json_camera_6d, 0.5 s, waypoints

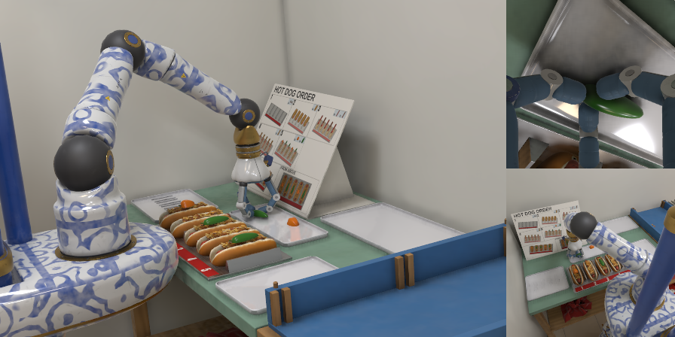R 5 114 2016, 10 97 24, 50 16 -85, 13, tips 0 -13 128, 14 6 131, -14 6 131. Base. Camera 609, -9 -97 -24
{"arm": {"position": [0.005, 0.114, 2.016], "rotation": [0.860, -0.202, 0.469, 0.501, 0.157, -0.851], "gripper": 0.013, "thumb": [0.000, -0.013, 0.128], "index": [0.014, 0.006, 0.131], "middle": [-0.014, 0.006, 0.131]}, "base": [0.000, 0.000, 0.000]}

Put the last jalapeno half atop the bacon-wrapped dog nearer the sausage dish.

{"arm": {"position": [0.005, 0.090, 2.004], "rotation": [0.640, -0.243, 0.729, 0.762, 0.075, -0.644], "gripper": 0.001, "thumb": [0.000, -0.018, 0.131], "index": [0.009, 0.007, 0.129], "middle": [-0.009, 0.006, 0.128]}, "base": [0.000, 0.000, 0.000]}
